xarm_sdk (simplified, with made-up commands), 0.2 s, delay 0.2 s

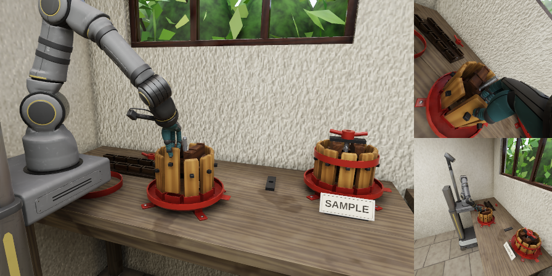R 213 -296 193, 0 0 -100, 100 3 0, 8, tips 12 28 105, 20 49 106, 5 50 105. Base. Camera -474 -676 444, 90 35 -26, 37 -93 0
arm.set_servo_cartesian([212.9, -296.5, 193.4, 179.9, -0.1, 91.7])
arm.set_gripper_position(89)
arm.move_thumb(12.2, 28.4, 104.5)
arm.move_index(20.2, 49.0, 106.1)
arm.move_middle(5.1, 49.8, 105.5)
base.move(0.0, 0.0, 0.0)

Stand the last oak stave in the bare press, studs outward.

arm.set_servo_cartesian([216.5, -294.5, 185.8, 177.5, 0.0, 89.3])
arm.set_gripper_position(0)
arm.move_thumb(15.1, 49.4, 96.1)
arm.move_index(17.9, 37.3, 101.8)
arm.move_middle(4.6, 40.1, 101.2)
base.move(0.2, 0.0, 0.0)
